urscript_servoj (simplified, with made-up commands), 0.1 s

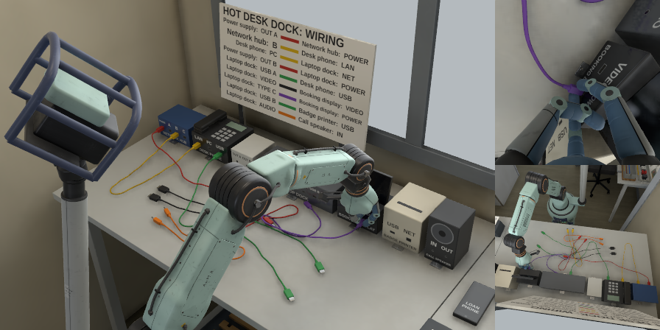R joints 10 24 75 11 52 -18, 641 -81 43, 30 6 -95, 95 4 30, 19, tips 0 29 102, 13 -1 148, -11 -1 147. Torso joints 41. Base. Camera -501 -759 1179, 59 56 -58, 65 -76 -7
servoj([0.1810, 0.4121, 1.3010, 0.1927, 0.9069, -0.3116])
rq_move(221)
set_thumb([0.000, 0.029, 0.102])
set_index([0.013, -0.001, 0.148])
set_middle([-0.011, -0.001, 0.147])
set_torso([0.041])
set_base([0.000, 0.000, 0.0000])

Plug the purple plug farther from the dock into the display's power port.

servoj([0.1699, 0.4197, 1.2874, 0.1663, 0.9046, -0.2351])
rq_move(206)
set_thumb([0.000, 0.028, 0.102])
set_index([0.001, 0.015, 0.143])
set_middle([-0.009, 0.021, 0.147])
set_base([0.000, 0.000, 0.0001])
